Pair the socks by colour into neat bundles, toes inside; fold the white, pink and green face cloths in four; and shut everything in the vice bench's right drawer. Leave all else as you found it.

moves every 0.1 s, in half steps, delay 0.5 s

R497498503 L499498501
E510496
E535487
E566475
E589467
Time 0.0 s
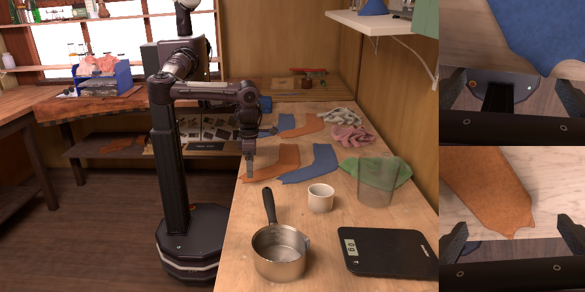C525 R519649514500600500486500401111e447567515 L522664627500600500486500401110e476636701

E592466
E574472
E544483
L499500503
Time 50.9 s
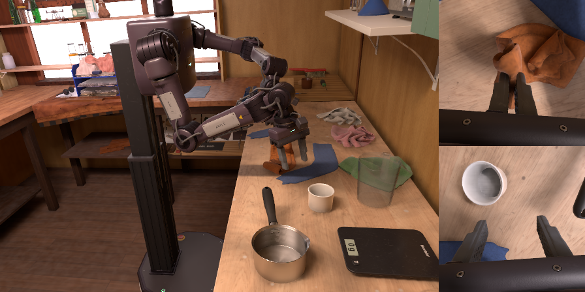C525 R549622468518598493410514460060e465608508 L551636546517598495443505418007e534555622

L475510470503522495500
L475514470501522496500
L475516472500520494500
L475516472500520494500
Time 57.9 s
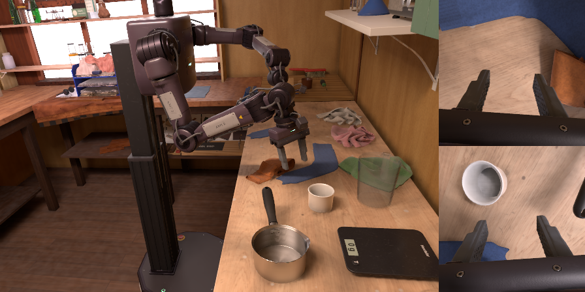C525 R549622468518598493410514460060e465608508 L569630558523597489456500410053e535545635

L556538515499480498500
L547530512499484498500
L531520508500490500500
L514510506
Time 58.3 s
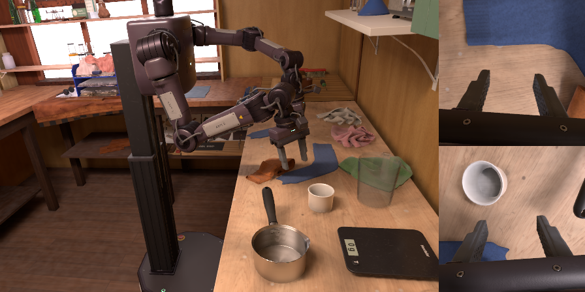C525 R549622468518598493410514460060e465608508 L582635563524597492470500405053e535548633

L501502504499498498500
hold
hold
R501498510
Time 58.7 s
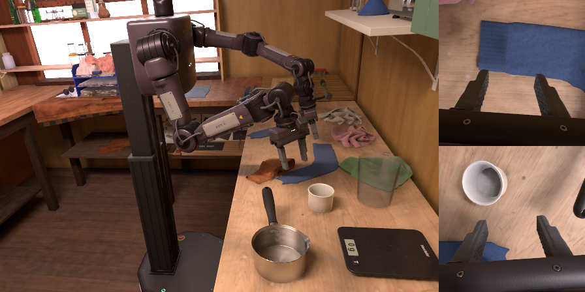C525 R549622468518598493410514460060e465608508 L595644566525597496484500401056e534552625

R504500522 L499500502
R506502542501500502500 L499502502
R508504558502500506497 L499504502
R510510564502498506500 L499504502
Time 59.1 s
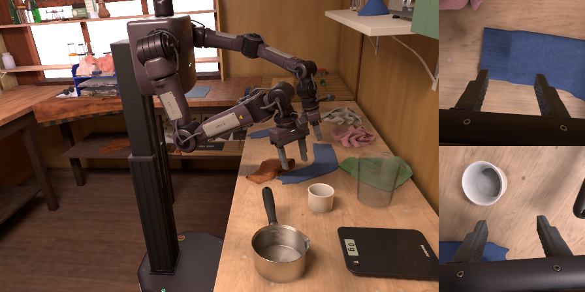C525 R549622468518598493410514460060e465608508 L597645566526597496487500401056e534553623

R511514561504498505500 L499506502
R511518561504500505500 L499506502
R509520560504500505500 L501506502
R506524559504498507500 L501508502
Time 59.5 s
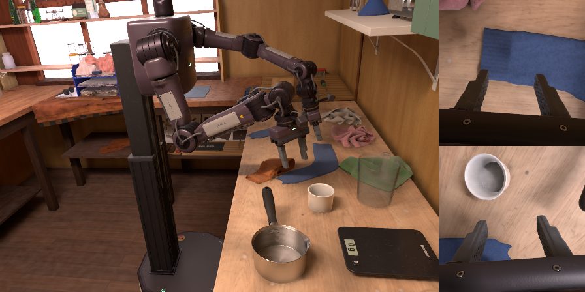C525 R550623473518598493409513460060e465609508 L597645566526597496487500401056e534553623

R506530559502498508496 L501510502
R507534554502500508500 L503510503
R505540548505500509500 L503510503
R504544543505500509500 L503510503
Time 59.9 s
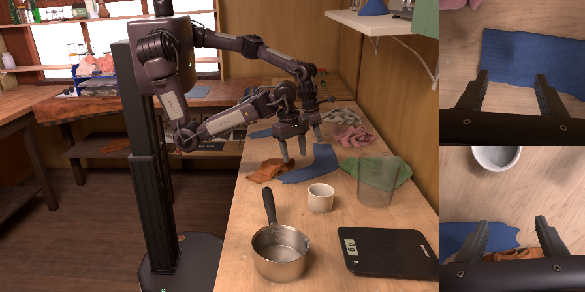C525 R553626488512599495409509459057e465609510 L598647566526597496487500401056e534554622

R503548539504500507500 L501512502
R501554531504500505500 L502512501
R499556525 L502514501500500500497
R499558517501500502500 L503518503
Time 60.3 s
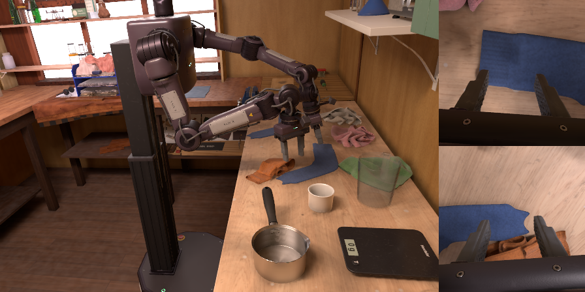C525 R555634500506600497409504459053e466609512 L599650567526597496487500401056e533556620

R499558511 L501520502500502500496
R498544507 L501514502
R497526505 L501506502
L497502503
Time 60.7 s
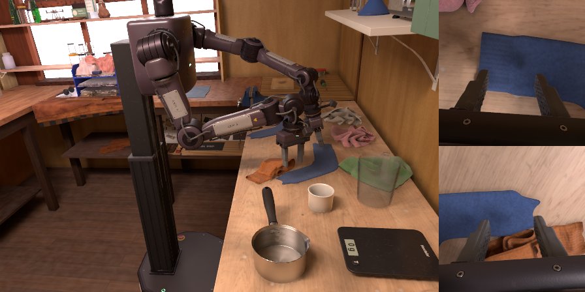C525 R556646508500600500409500459053e466609514 L600653567526597496487500401056e532558617

R498500501
hold
hold
hold
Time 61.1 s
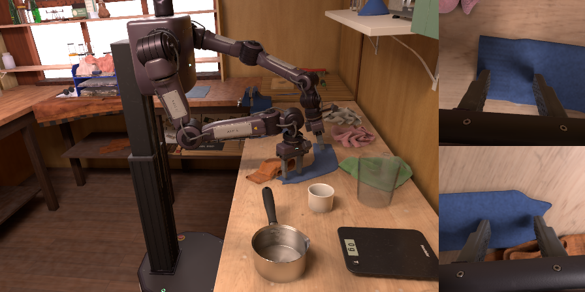C525 R556657510500600500409500459053e465609515 L601657567526597496486500401052e531560614

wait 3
L495496504
L493496504
hold
hold
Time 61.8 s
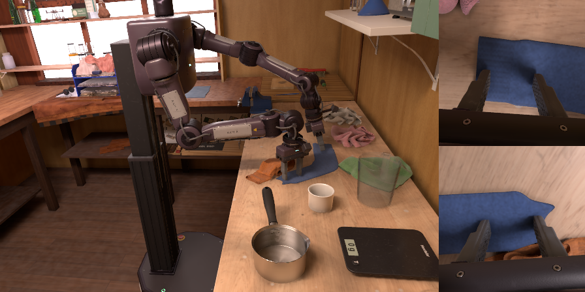C525 R556658510500600500409500459053e465609515 L601657567526597496486500401052e531560614

L496498501
hold
R498502501 L496500501
R496506501 L497502503
R496508501 L497504503
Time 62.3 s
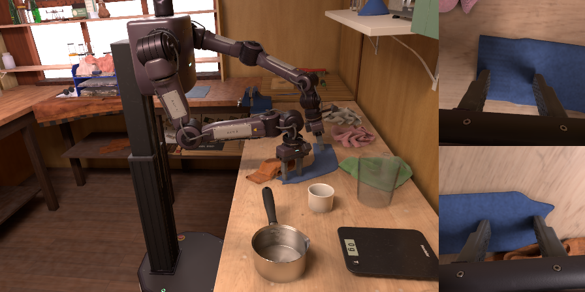C525 R556658510500600500409500459053e465609515 L601657567526597496486500401052e531560615

R498508501 L497504503
R498506501 L498504501
R498506501 L498502501
L498504501
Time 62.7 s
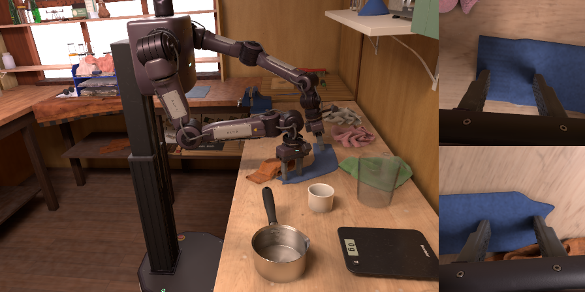C525 R556658510500600500409500459053e465609515 L601657567526597496486500401052e531560614

R499506502500500500490 L498504501500500500492
R501506502500500500490 L498504499
R503508503500500500490 L497504497500500500490
R505506505 L496504495
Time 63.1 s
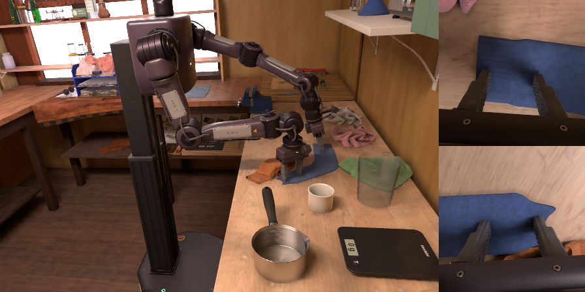C525 R556659510500600500409500459053e465609515 L601659567526597496486500401052e530561612

R505506505 L496504493500500500490
R505506505500500500490 L495506495500500500490
R505506505500500500490 L494506493500500500490
R505506503500500500490 L495504495500500500490
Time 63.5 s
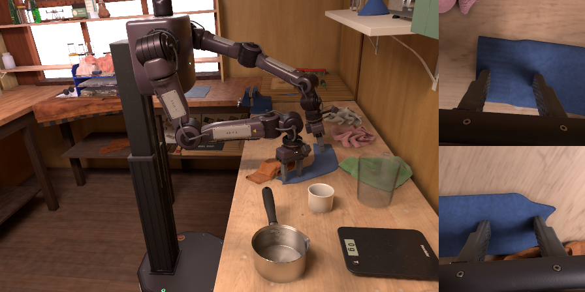C525 R556659510501600500409501459053e466609515 L601659567526597496486500401052e530561610

R505506503500500500490 L494504493500500500490
R504506505501500502490 L495504495500500500492
R504506505500500500490 L495506495500500500491
R503504503500500500490 L493506496
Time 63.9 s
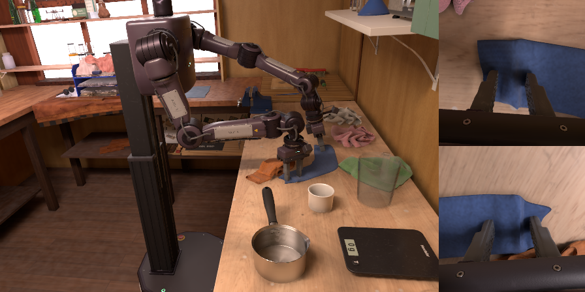C525 R558659511501600500409501459043e467608515 L601659565526597496486500401029e529561608

R503506503500500500490 L492506494500500500495
R505506503500500500492 L491506492498500501495
R505506503500500500494 L492506494
hold
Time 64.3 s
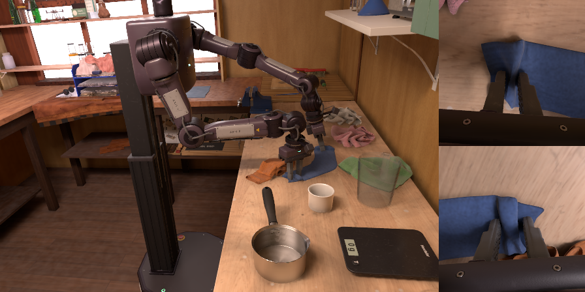C525 R559659511500600500409500459026e468608515 L601659564526597497486500401014e529561607

L493506498501500502500
L494506500501500502490
hold
hold
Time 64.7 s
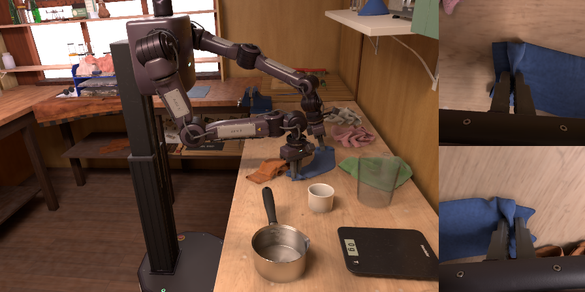C525 R561659512501600500409501459006e470608515 L601659562526596496486500401005e528561605

hold
hold
R499500496 L493500498
R500492494 L492492494
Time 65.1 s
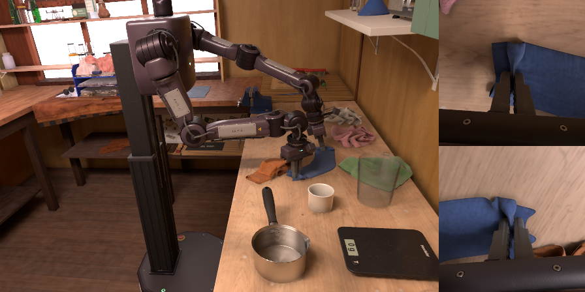C525 R561659512501600500409501459006e470608515 L601659562526597497486500401004e527562602

R500474492500500500495 L492474494
R498454494499500496500 L491452496
R494444500498500492500 L490442501
R490446503497500490500 L487444504
R487448506498500492500 L483448507
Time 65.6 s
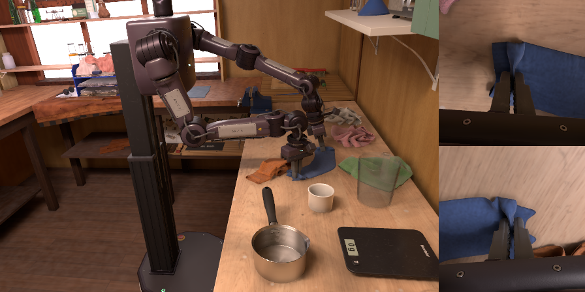C525 R561659511501600500409501459005e470608515 L601658561525597497486500401004e527561603

R486452510498500494500 L482452511
R482456516498500494500 L480456516
R479458521498500494500 L479458521
R476458524496500493500 L476462526
